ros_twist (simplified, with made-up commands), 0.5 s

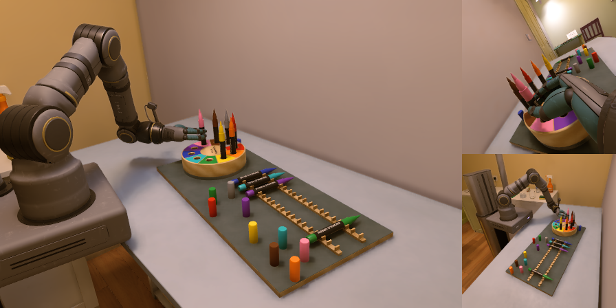R 489 197 102, 98 0 -20, 1 -100 3, 11, tips 12 26 104, 17 50 105, 3 50 105. Base. Camera 63 -745 474, 44 80 -40, 86 -51 -7

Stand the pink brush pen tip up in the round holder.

twist: {linear: {x: 0.000, y: 0.000, z: -0.006}, angular: {x: 0.00, y: 0.00, z: 0.00}}
gripper: {position: 0.014}
thumb: {thumb_x: -0.001, thumb_y: -0.027, thumb_z: 0.007}
index: {index_x: 0.001, index_y: 0.015, index_z: 0.004}
middle: {middle_x: -0.001, middle_y: 0.012, middle_z: 0.005}
cmd_vel: {linear: {x: 0.000, y: 0.000}, angular: {z: 0.000}}
